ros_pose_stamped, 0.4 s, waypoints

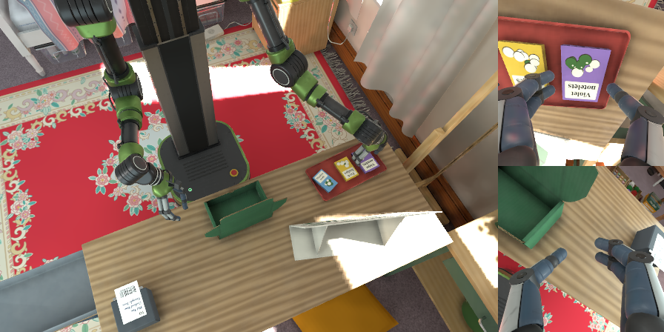R 521 -198 1007, 67 13 -73, 57 -72 39, 40, tips 0 -29 146, 12 28 147, -12 28 147. L 559 554 905, 7 1 -100, -7 100 0, 76, tips 0 47 145, 12 -46 147, -12 -46 147. Base. Camera 961 -149 2198, -38 18 -91, 40 92 1
right_pose: {position: {x: 0.5208, y: -0.1981, z: 1.0068}, orientation: {x: 0.857, y: 0.364, z: 0.357, w: 0.074}}
right_gripper: {position: 0.0403}
right_thumb: {thumb_x: 0.0000, thumb_y: -0.0293, thumb_z: 0.1456}
right_index: {index_x: 0.0115, index_y: 0.0279, index_z: 0.1469}
right_middle: {middle_x: -0.0115, middle_y: 0.0282, middle_z: 0.1465}
left_pose: {position: {x: 0.5585, y: 0.5542, z: 0.9048}, orientation: {x: -0.037, y: 0.999, z: 0.002, w: 0.034}}
left_gripper: {position: 0.0758}
left_thumb: {thumb_x: 0.0000, thumb_y: 0.0471, thumb_z: 0.1452}
left_index: {index_x: 0.0115, index_y: -0.0459, index_z: 0.1465}
left_middle: {middle_x: -0.0115, middle_y: -0.0459, middle_z: 0.1466}
base: {forward: 0.0000, left: 0.0000, turn_left: 0.000}

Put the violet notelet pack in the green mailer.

right_pose: {position: {x: 0.5212, y: -0.1982, z: 1.0063}, orientation: {x: 0.857, y: 0.364, z: 0.356, w: 0.073}}
right_gripper: {position: 0.0404}
right_thumb: {thumb_x: 0.0000, thumb_y: -0.0286, thumb_z: 0.1456}
right_index: {index_x: 0.0115, index_y: 0.0275, index_z: 0.1469}
left_pose: {position: {x: 0.5594, y: 0.5534, z: 0.8812}, orientation: {x: -0.038, y: 0.999, z: 0.002, w: 0.035}}
left_gripper: {position: 0.0761}
left_thumb: {thumb_x: 0.0000, thumb_y: 0.0466, thumb_z: 0.1452}
left_index: {index_x: 0.0115, index_y: -0.0454, index_z: 0.1463}
left_middle: {middle_x: -0.0115, middle_y: -0.0458, middle_z: 0.1466}
base: {forward: -0.0002, left: -0.0001, turn_left: 0.000}
